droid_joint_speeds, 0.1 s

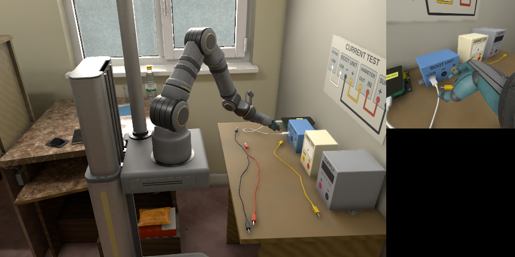R joints -53 37 -9 118 80 -42 30, 484 231 75, 60 38 -70, 55 -84 1, 24, tips 13 14 104, 13 65 105, 5 37 62. Torso joints 573. Base. Camera 78 -905 693, 5 88 -47, 100 -7 -3

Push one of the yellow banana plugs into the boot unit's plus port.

[0.57, 0.18, -0.01, 0.29, -2.13, -0.18, 1.27, 0.66, 0.000, 0.000, 0.000, 0.000, 0.000, 0.000, 0.000, 0.000, 0.000, 0.000, 0.000, 0.000, 0.00]
